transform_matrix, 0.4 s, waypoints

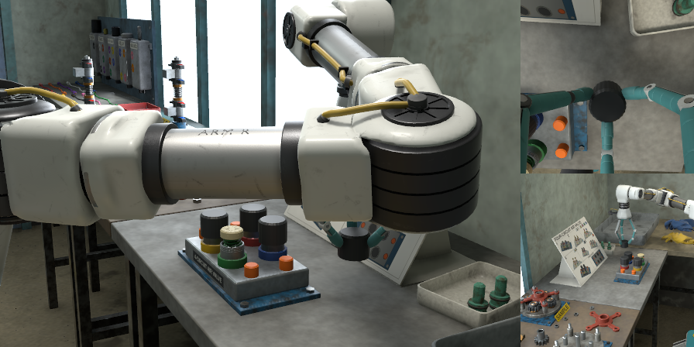R 543 -165 108, 0 0 -100, -52 -85 0, 39, tips 0 -26 199, 22 14 199, -22 13 199. Camera -18 -870 433, 48 84 -25, 87 -50 0
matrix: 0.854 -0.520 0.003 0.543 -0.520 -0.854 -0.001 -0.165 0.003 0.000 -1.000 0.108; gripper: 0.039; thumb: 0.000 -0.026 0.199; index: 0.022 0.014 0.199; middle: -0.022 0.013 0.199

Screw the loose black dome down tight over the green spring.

matrix: 0.940 -0.342 0.003 0.508 -0.342 -0.940 0.000 -0.123 0.003 -0.001 -1.000 0.151; gripper: 0.024; thumb: 0.000 -0.010 0.194; index: 0.002 0.001 0.192; middle: -0.002 0.001 0.192
